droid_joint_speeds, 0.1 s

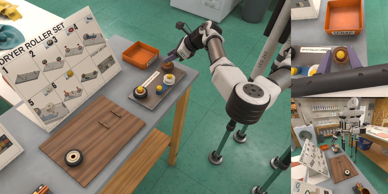R joints -3 96 89 137 126 72 -76, 434 -435 79, 26 -61 -75, -91 -41 1, 37. Torso joints 610. Base. Camera 1085 114 763, -46 -49 -74, -73 68 1

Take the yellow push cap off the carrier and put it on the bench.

[0.01, -0.07, 0.13, -0.01, 0.15, -0.03, -0.03, 0.66, 0.000, 0.000, 0.000, 0.00]
